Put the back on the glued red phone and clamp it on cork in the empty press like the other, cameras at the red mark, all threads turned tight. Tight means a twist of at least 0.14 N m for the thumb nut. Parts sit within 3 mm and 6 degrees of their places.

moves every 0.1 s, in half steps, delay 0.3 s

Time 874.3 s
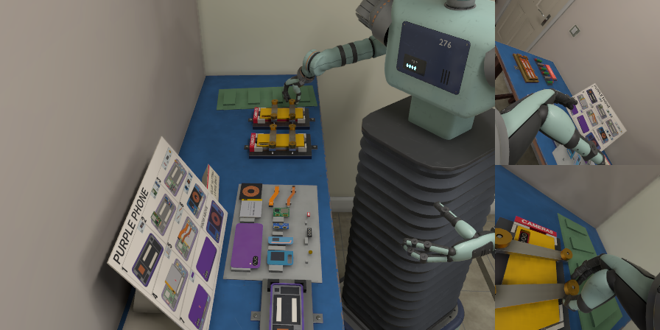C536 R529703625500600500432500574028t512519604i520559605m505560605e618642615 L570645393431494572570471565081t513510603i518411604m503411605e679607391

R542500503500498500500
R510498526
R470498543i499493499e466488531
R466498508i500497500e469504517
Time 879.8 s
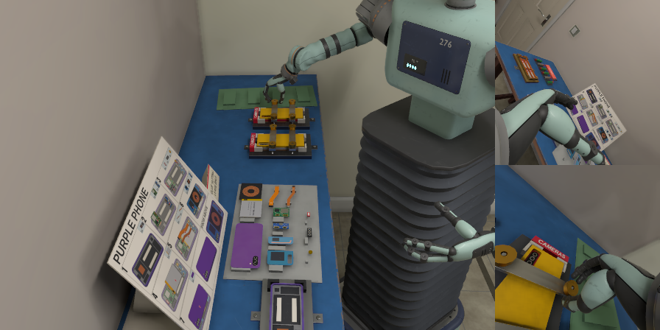C536 R513703626500600501408500539032t513517605i520562605m505562606e603634626 L570644394431494572570471565081t513510603i518411604m503411605e679607391

R500498500498498500500t500506500i500495500m500494500
R500500500498498502500t500511500i500489500m500489500
Rt500504499i500499500m500498499
Rt501512497i499495499m500494498
Rt502521493i498492497m499492496
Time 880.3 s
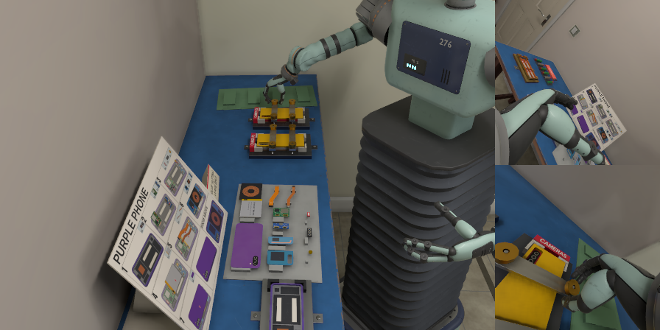C536 R513703626500600500407500538030t513518605i520561605m505561606e603633626 L570644394431494572570471565081t513510603i518411604m503411605e679607391

R498498500500504500500t503525491i498488496m499488495
R498496500500526500500
R498496500500550500500t503524491i499488497e502556466
R498498500500560498500
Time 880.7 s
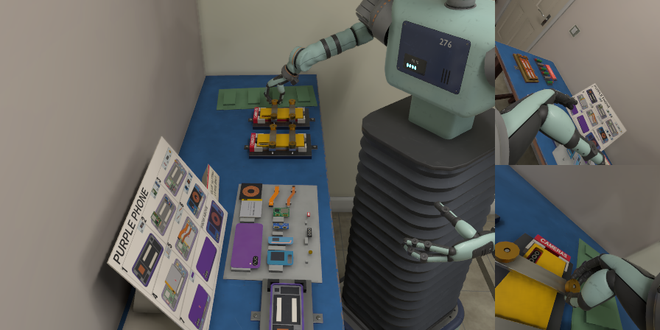C536 R513704626499600500407500538019t512524604i520556605m505555605e604634626 L570644394431494572570471565081t513510603i518411604m503411605e679607391

R500496500500558498500t506524491i498489497
R498496500500536500500
R498498500
Rt510524491
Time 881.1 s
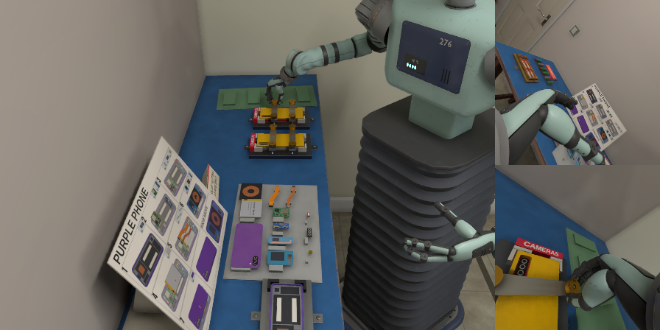C536 R513703626500600499427501568017t508525604i521554605m504554604e603644620 L570644394431494572570471565081t513510603i518411604m503411605e679607391

hold
R498496500500506500500
R498498500500528500500t511524491i498489496
R498498500500546498500
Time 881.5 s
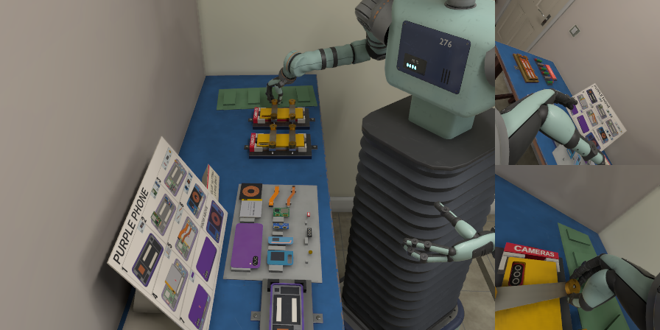C536 R513703626500600499434500575017t507525604i520554605m504554604e602649616 L570644394431494572570471565081t513510603i518411604m503411605e679607391

R498496500500534498500
R498498500500514500500t512524490
hold
hold
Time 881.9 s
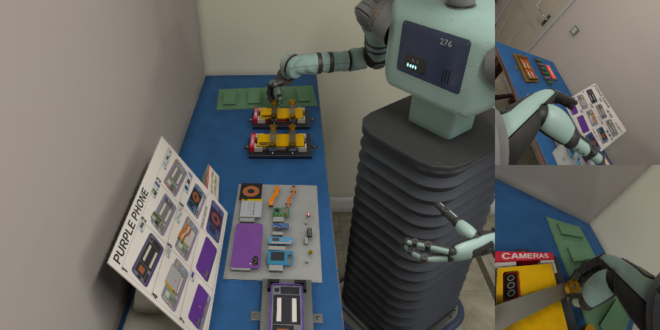C536 R513703626500600499452501588017t508525604i521554605m504554604e600655611 L570644394431494572570471565081t513510603i518411604m503411605e679607391

R498496502500526500500
R496496501500546498500
R496498499500534498500t512524490i497487495
hold
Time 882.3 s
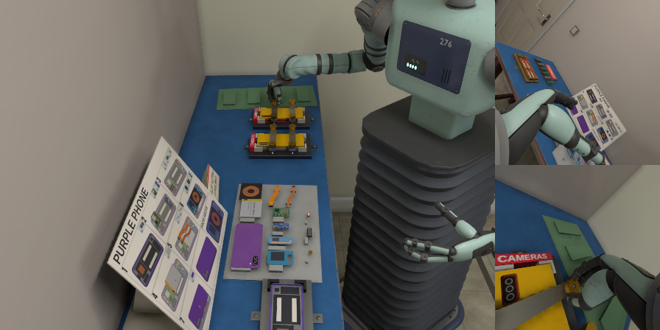C536 R513703626499600499457501590016t509525604i521555605m504553604e599657609 L570644394431494572570471565081t513510603i518411604m503411605e679607391

hold
hold
Rt513525490m500491497
Re494518477
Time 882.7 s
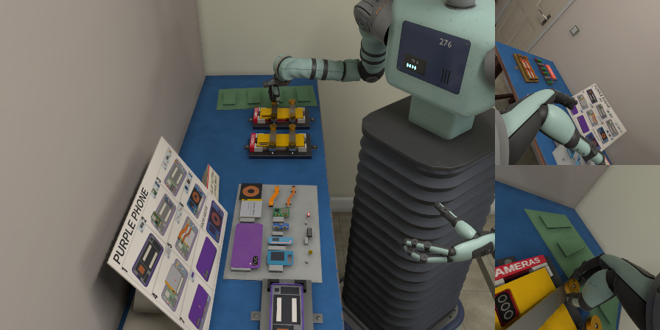C536 R513703626500600499475501597017t509525604i520555605m504553604e594663603 L570645393431494572570471565081t513510603i518411604m503411605e679607391

Re491534450
Re487538437
Rt514525490m500491496e486528451
hold
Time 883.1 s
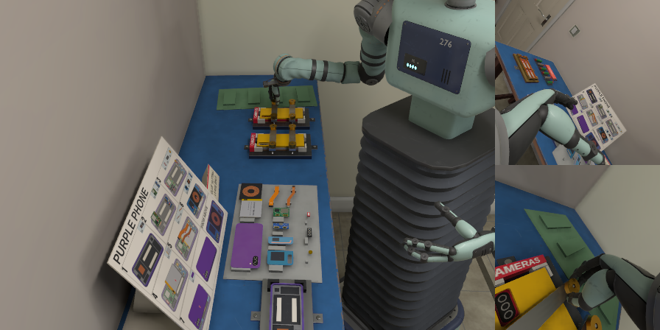C536 R513703626500600499475501597017t509525604i520555605m505553604e594665601 L570645394431494572570471565081t513510603i518411604m503411605e679607391

hold
hold
hold
Rt506523491i498488496
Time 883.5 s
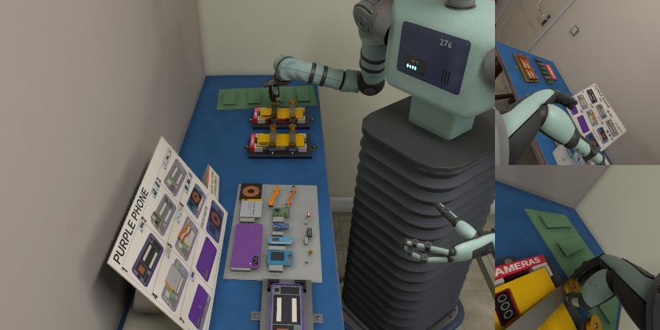C536 R513703626500600499475501597017t510525604i520555605m505553604e592670591 L570645393431494572570471565081t513510603i518411604m503411605e679607391

Rt502511497i499495499m500496499
Rt499500500i500501500m500501500
Rt499499500i500501500
Rt500499500i500502500m500501500
R498494500500500500500t500498500i500502500m500502500
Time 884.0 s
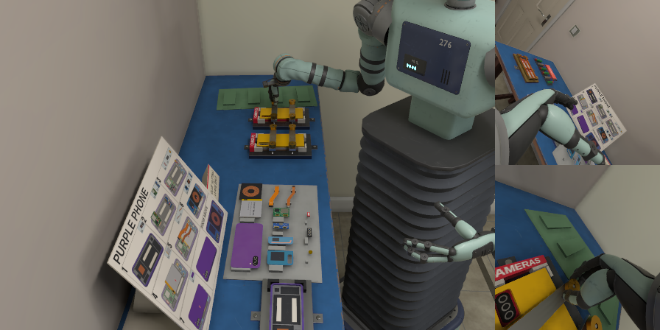C536 R513703626500600499475501597018t516524605i520555605m504554605e592670591 L570645393431494572570471565081t513510603i518411604m503411605e679607391

R498486498500488500500t501497500i500504500m500504500
R499480494500474500500t499493500i500506500m500507500
R500480490500462500500t498495500i500504500m501507500
R499482486500452502500i500501500m501504500
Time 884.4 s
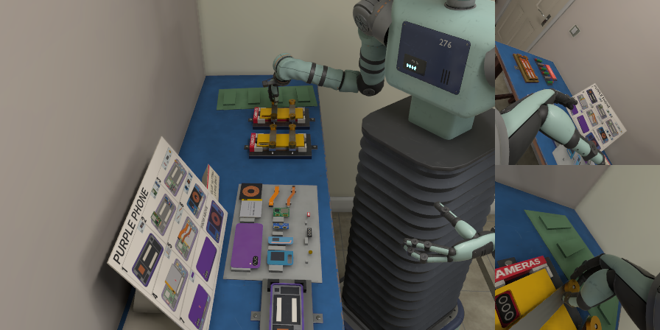C536 R513703626500600499474501597023t515521605i520558605m504557605e592670591 L570645393431494572570471565081t513510603i518411604m503411605e679607391

R499486482500448500500m501500500
R500490480500448500500t499500500e538454549
R498492475498448502500
R499492473498446500500
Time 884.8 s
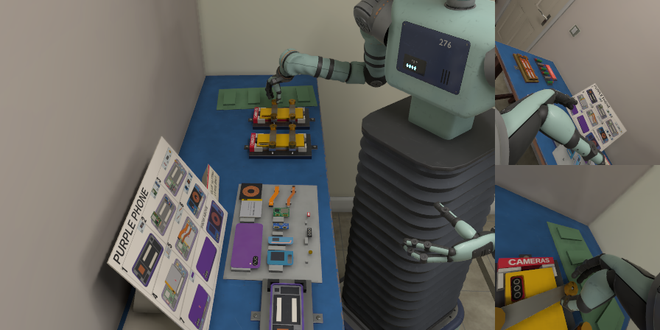C536 R513699623500600500445500584034t514516605i520562605m505564605e598666598 L570645393431494572570471565081t513510603i518411604m503411605e679607391

R497494469500446500500i500501500
R496494465500448502500
R497496459498448500500
R496498457498448500500
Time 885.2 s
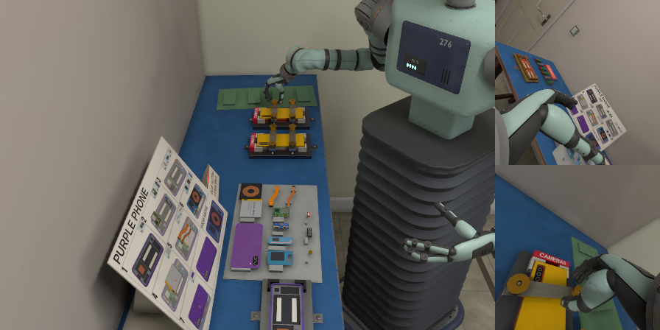C536 R512697618500600500417500556033t513516605i520562605m506562605e605656608 L570645394431494572570471565081t513510603i518411604m503411605e679607391

R495500459498448500500
R497502461498446500500
R498502467498446500500
R497502473500448500500
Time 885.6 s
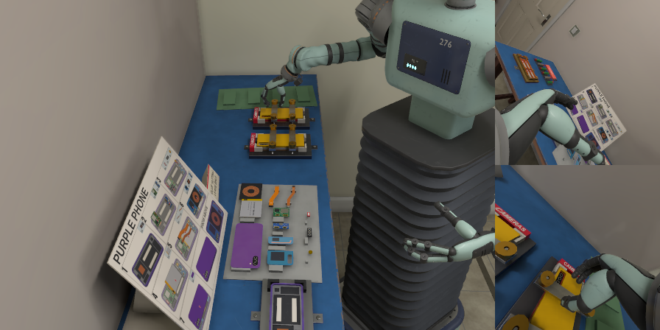C536 R511697608500600500402500519034t513516605i520562605m506562605e607647616 L570645394431494572570471565081t513510603i518411604m503411605e679607391

R498502479500448502500
R499504484498446500500
R497506491498448500500e447436537
R497508495498454500500e453454524
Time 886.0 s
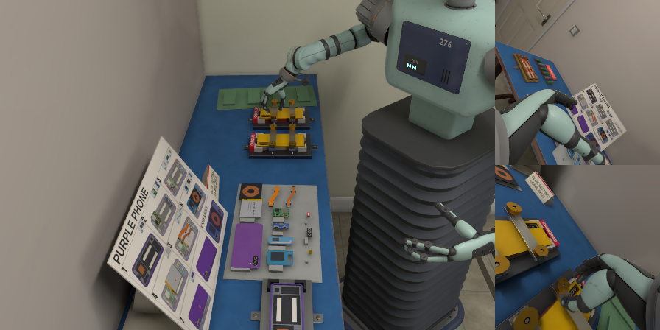C536 R511698601500600501402500479034t513516605i520562605m506562605e602637625 L570644394431494572570471565081t513510603i518411604m503411605e679607391

R498514500500466500500e465478512
R500520500500478500500e477500502
R500514500500488500500e492508499
R500502500e494504499
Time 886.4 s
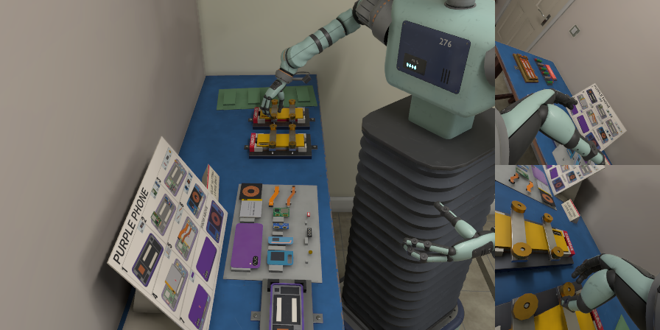C536 R511700599500600500417500445034t513516605i520562605m506562605e592624632 L570644394431494572570471565081t513510603i518411604m503411605e679607391

hold
hold
R500500500t500503499i500498500m500498500
R500502500t500509499i500493500m500492500
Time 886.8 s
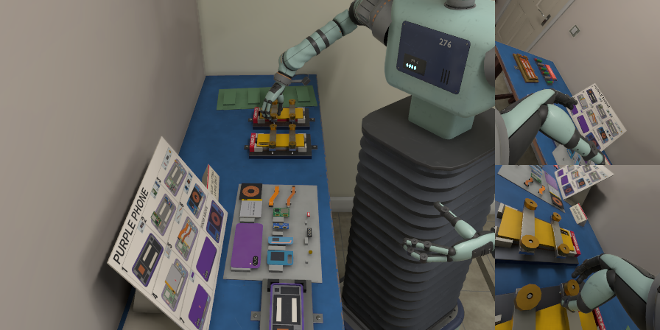C536 R511703599500600500421500439034t513516605i520562605m506562605e589624633 L570644394431494572570471565081t513510603i518411604m503411605e679607391

Rt499511500i500489500m500489500
Rt500502500i499500500m500499500
R500498500t500508498i499499499m500498498
R500498500500504500500t502518494i499495498m499494497
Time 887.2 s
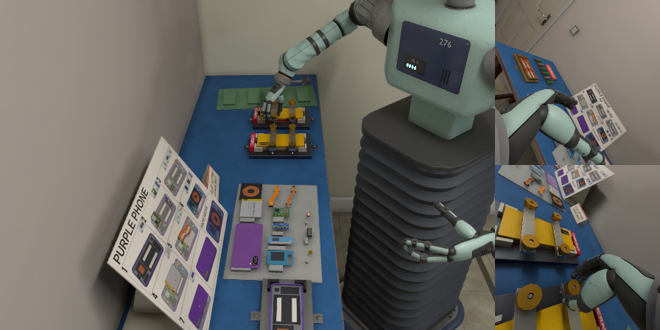C536 R511703599500600500421500439025t513521604i520558605m506558605e589624633 L570644394431494572570471565081t513510603i518411604m503411605e679607391

R500498500500524500500t502523491i499490497m499490496
R500498498500546500500e540534483
R498498498500556500500t502522492i499489497m500489496
R498496500500560500500
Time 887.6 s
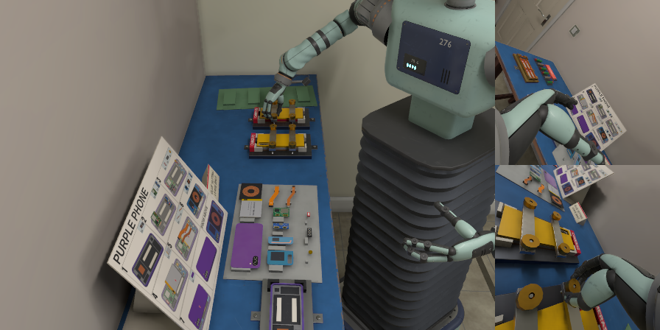C536 R511704600500600500419500442020t513524604i520556604m505556605e589625632 L570644394431494572570471565081t513510603i518411604m503411605e679607391

R498496500502560500500
R498498500502560500500
R498498500500558500500e530584424
R498498500500558500500t505523491
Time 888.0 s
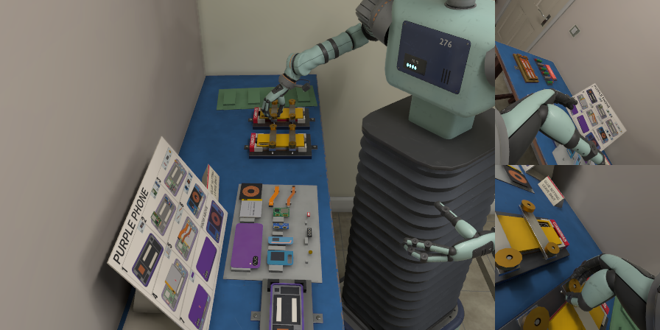C536 R511703600500600500402500480018t511525604i521555604m505556605e599636626 L570644394431494572570471565081t513510603i518411604m503411605e679607391

R498498500502558500500
R498498500502558500500
R498498500500560500500e485558422
R498498502500556498500e478538449
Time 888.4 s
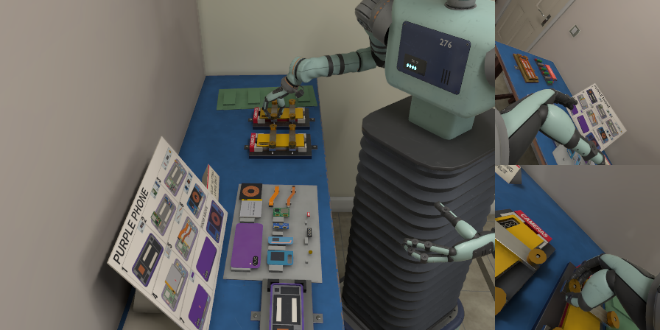C536 R511703599500600500403500525018t511525604i521554604m505555605e606654610 L570645393431494572570471565081t513510603i518411604m503411605e679607391

R498498502500534498500t506522492i497490497
hold
hold
R500498502500520500500e488506498
